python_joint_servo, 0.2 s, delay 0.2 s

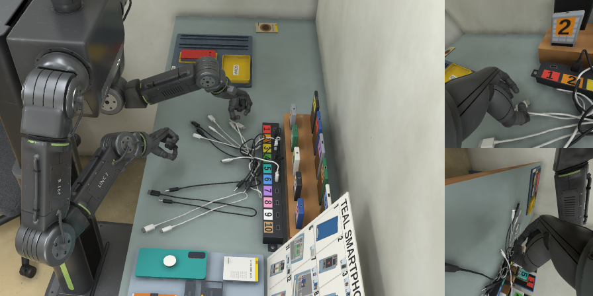R joints -6 39 -66 138 -22 -46 -30, 271 -2 76, 79 5 -61, -7 100 -2, 0, tips 14 33 90, 16 42 91, 5 37 57, -8 35 50, -18 33 46. L joints -9 -9 0 123 -21 -81 56, 429 198 44, 20 -31 -93, -58 -80 14, 12, tips 14 -22 90, 14 -56 92, 5 -37 62, -9 -33 55, -18 -33 50. Torso joints 794. Base. Camera 492 -991 1109, -7 70 -71, 99 11 0
right.servo_j([-0.099, 0.683, -1.157, 2.402, -0.381, -0.806, -0.515])
right.gripper.move(0.000)
right.move_thumb(0.014, 0.033, 0.090)
right.move_index(0.016, 0.042, 0.091)
right.move_middle(0.005, 0.037, 0.057)
right.move_ring(-0.008, 0.035, 0.050)
right.move_little(-0.018, 0.033, 0.046)
left.servo_j([-0.166, -0.154, -0.007, 2.144, -0.362, -1.410, 0.975])
left.gripper.move(0.012)
left.move_thumb(0.014, -0.022, 0.090)
left.move_index(0.014, -0.056, 0.092)
left.move_middle(0.005, -0.037, 0.062)
left.move_ring(-0.009, -0.033, 0.055)
left.move_little(-0.018, -0.033, 0.050)
torso.move(0.794)
base.move(0.000, 0.000, 0.000)

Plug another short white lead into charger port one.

right.move_thumb(0.014, 0.034, 0.089)
right.move_index(0.017, 0.040, 0.090)
right.move_middle(0.005, 0.037, 0.056)
left.servo_j([-0.176, -0.130, -0.012, 2.114, -0.349, -1.377, 1.004])
left.gripper.move(0.013)
left.move_index(0.014, -0.057, 0.092)
left.move_middle(0.005, -0.036, 0.062)
left.move_ring(-0.009, -0.033, 0.056)
